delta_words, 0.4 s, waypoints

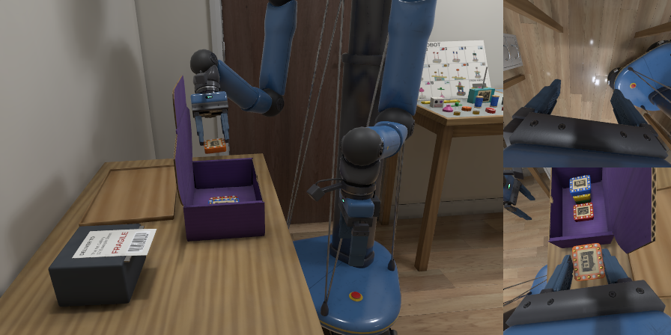R -107 296 924, 13 80 -59, -98 3 -18, 55. L 200 461 664, -3 100 -2, 3 2 100, 94. Base. Camera 1211, -1 38 92, 100 3 0

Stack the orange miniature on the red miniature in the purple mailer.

R right 31 up 7 near 98 tipnear 2 cw 2 close 10 L right 0 B500500500
